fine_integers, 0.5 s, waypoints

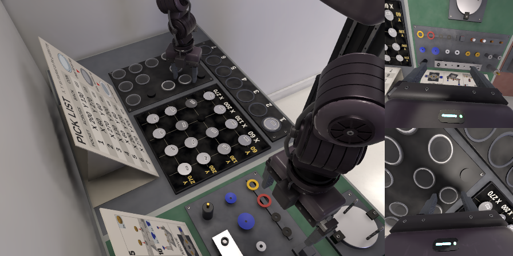R 321 -321 32, 0 0 -100, -71 71 0, 60. L 417 285 237, 0 0 -100, 0 100 0, 110. Base. Camera 658 396 742, -28 -55 -79, -88 47 -2
32109,-32075,3221,11990,-29005,-1,5989,41698,28531,23653,4,-31396,18,11000,0,0,0

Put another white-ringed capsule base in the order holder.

32130,-32079,3171,11991,-29004,-8,3923,41707,28523,23650,5,-31404,21,11000,-15,-17,-1
